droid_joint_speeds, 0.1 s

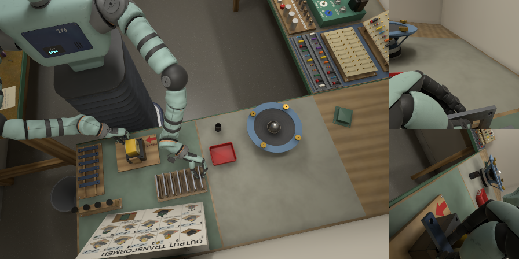R joints 75 21 -108 97 24 -30 51, 347 90 72, 31 7 -95, -4 100 5, 6, tips 13 26 105, 13 51 106, 6 38 54. L joints 68 42 -123 71 42 -75 -129, 569 389 64, 79 0 -61, 0 -100 0, 6, tips 13 -30 104, 17 -48 105, 4 -48 106. Torso joints 382. Base. Camera 776 393 1097, -38 1 -93, 20 98 -7

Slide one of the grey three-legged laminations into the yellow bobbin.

[-0.01, -0.02, 0.00, -0.03, 0.00, 0.00, 0.00, 0.90, -0.001, -0.016, 0.004, 0.000, 0.020, 0.000, 0.000, 0.000, 0.000, 0.00, 0.00, 0.00, -0.01, 0.00, 0.01, -0.01, 1.00, 0.000, -0.014, 0.000, 0.000, 0.015, 0.000, 0.000, 0.027, 0.000, 0.000, 0.000, 0.000, 0.00]
